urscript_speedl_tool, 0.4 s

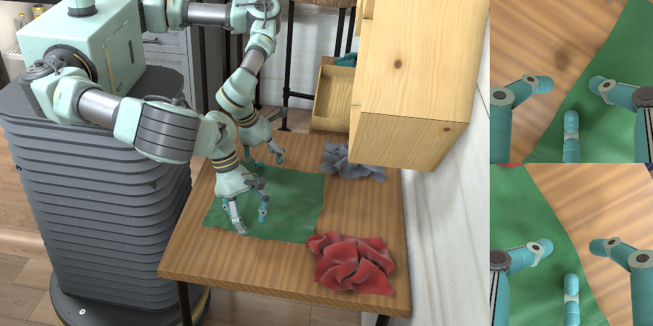R 10 812 806, 32 90 -28, -91 21 -34, 45, tips 0 -31 147, 27 15 147, -26 15 147. L 71 812 1063, 40 91 13, 70 -21 -68, 45, tips 0 31 146, 27 -16 147, -26 -15 146. Base. Camera 846, 0 62 79, 100 0 0

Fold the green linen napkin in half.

speedl(in_tool([-0.005, 0.003, 0.013, 0.00, 0.00, -0.01]), a=5) # right
rq_move(173) # right
set_thumb([0.000, 0.000, 0.000]) # right
set_index([0.000, 0.000, 0.000]) # right
set_middle([0.000, 0.000, 0.000]) # right
speedl(in_tool([-0.005, -0.004, 0.011, 0.00, 0.00, 0.00]), a=5) # left
rq_move(172) # left
set_thumb([0.000, 0.000, 0.000]) # left
set_index([0.000, 0.000, 0.000]) # left
set_middle([0.000, 0.000, 0.000]) # left
set_base([0.000, 0.000, 0.000])
